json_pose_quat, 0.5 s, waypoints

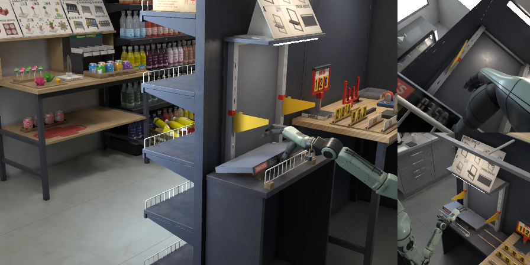R 118 677 104, 21 77 -61, 16 59 79, 115, tips 18 -20 145, 27 116 150, 5 117 150, -16 119 146. Base. Camera -1874 184 755, 88 37 -28, 39 -92 1
{"arm": {"position": [0.118, 0.677, 0.104], "rotation": [0.060, 0.120, 0.888, 0.439], "gripper": 0.115, "thumb": [0.018, -0.020, 0.145], "index": [0.027, 0.116, 0.150], "middle": [0.005, 0.117, 0.150], "ring": [-0.016, 0.119, 0.146]}, "base": [0.000, 0.000, 0.000]}

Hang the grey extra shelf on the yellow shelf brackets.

{"arm": {"position": [0.116, 0.673, 0.120], "rotation": [0.065, 0.117, 0.859, 0.495], "gripper": 0.095, "thumb": [0.019, -0.012, 0.148], "index": [0.027, 0.109, 0.150], "middle": [0.005, 0.108, 0.150], "ring": [-0.016, 0.111, 0.146]}}
